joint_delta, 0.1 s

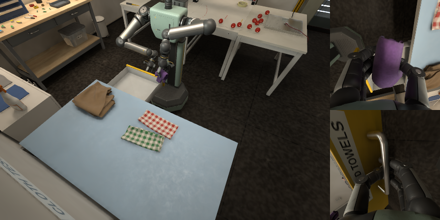R joints 60 25 -130 127 -31 -101 -24, 335 -97 697, 73 1 -68, -68 -1 -73, 0, tips 0 -2 142, 23 -4 143, 0 10 147, -23 -5 143. L joints 123 42 -116 114 -72 12 -30, 529 210 973, 17 -3 -99, 97 -17 17, 24, tips 0 26 144, 23 -16 147, 0 -16 146, -23 -16 147. Torso joints 671. Base. Camera 1394 723 1824, -52 -29 -80, -49 87 0

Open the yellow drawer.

R499502502503501499497501t500497499i500501500m500503500r500501500 L500500500501500500500498t500499500i500500500m500500499r500500500 B500500500
